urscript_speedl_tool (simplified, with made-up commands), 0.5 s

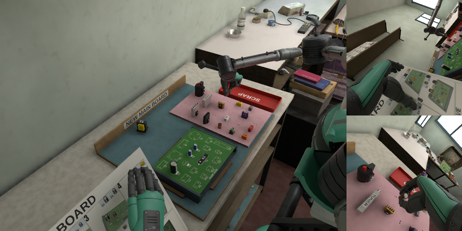R 214 674 984, 3 100 6, 46 -6 88, 9, tips 15 35 124, 24 60 125, 6 60 124, -10 41 57, -22 41 51. L -89 545 367, -39 59 71, -18 71 -68, 96, tips 15 12 123, 21 -106 124, 4 -106 125, -13 -107 122, -28 -104 102. Base. Camera 765, -2 63 78, 100 3 0

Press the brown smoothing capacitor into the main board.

right: speedl(in_tool([0.005, -0.212, -0.048, 0.00, 0.05, -0.70]), a=5)
right: rq_move(255)
right: set_thumb([0.000, 0.000, 0.000])
right: set_index([0.001, 0.001, 0.000])
right: set_middle([0.001, -0.002, -0.001])
right: set_ring([0.000, 0.004, -0.004])
right: set_little([0.000, 0.000, 0.000])
left: speedl(in_tool([0.000, 0.000, 0.000, 0.00, 0.00, 0.00]), a=5)
left: rq_move(0)
left: set_thumb([0.000, 0.000, 0.000])
left: set_index([0.000, 0.000, 0.000])
left: set_middle([0.000, 0.000, 0.000])
left: set_ring([0.000, 0.000, 0.000])
left: set_little([0.000, 0.000, 0.000])
set_base([0.000, 0.000, 0.000])
